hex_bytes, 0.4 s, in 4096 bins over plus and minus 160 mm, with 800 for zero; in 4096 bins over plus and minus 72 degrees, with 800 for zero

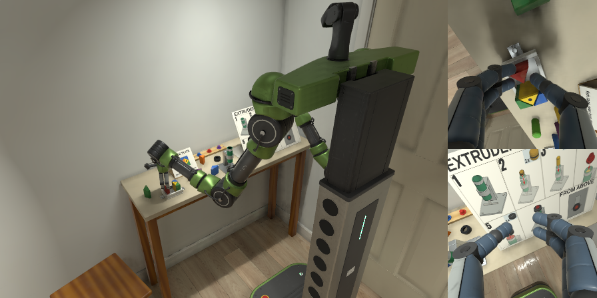R 203 725 1467, -19 64 74, 97 0 25, 28, tips 0 -23 145, 12 22 147, -12 22 147. L -308 907 1196, 0 100 -3, -10 3 99, 19, tips 0 19 146, 12 -17 147, -12 -17 146. Base. Camera 1791, -2 51 86, 100 3 0

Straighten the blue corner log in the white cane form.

800800800800800800C6D8008008008008008008008008008087EF6EE800800800DB38007EB800800800800800800800800800800
